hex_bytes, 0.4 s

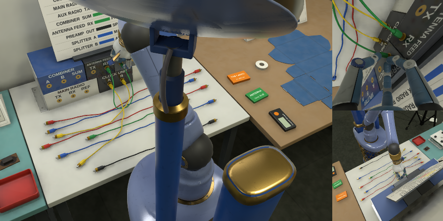R -162 869 1089, -21 90 39, -44 -44 78, 10, tips 0 -25 150, 6 2 144, -7 3 144. Base. Camera 1024, 1 73 68, 100 -2 0

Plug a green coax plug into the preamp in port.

84671D67981F85C754D618007578238B787682C75486E82C805800800
